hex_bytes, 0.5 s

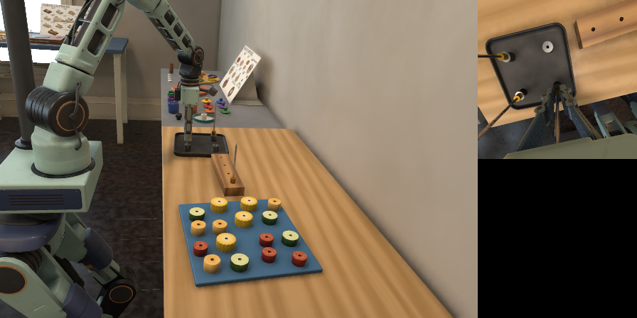R -137 508 1279, 0 100 0, 17 0 -98, 15. Base. Camera 578, 4 42 91, 100 -9 0

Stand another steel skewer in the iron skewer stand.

8047FC89E800800800EF4800800800
